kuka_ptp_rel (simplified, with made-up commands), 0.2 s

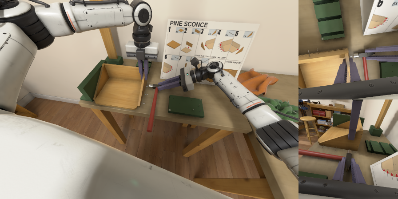R joints 64 9 -60 52 -69 71 -75, 541 103 19, -17 85 -50, 98 20 0, 21. L joints 103 36 -100 85 101 -88 58, 524 192 74, 1 0 -100, 17 -99 1, 10. Torso joints 293. Base. Head 20 52. Camera 140 23 415, 58 21 -79, 34 -94 0

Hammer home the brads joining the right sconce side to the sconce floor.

R: PTP_REL {A1 -0.08, A2 1.77, A3 0.52, A4 0.36, A5 0.71, A6 1.24, A7 -0.88}
R: GRIP(0.0)
L: PTP_REL {A1 0.06, A2 -0.25, A3 0.01, A4 -0.12, A5 0.03, A6 -0.10, A7 0.12}
L: GRIP(0.0)
SET_base({forward 0.0, left -0.4, turn_left -0.05})
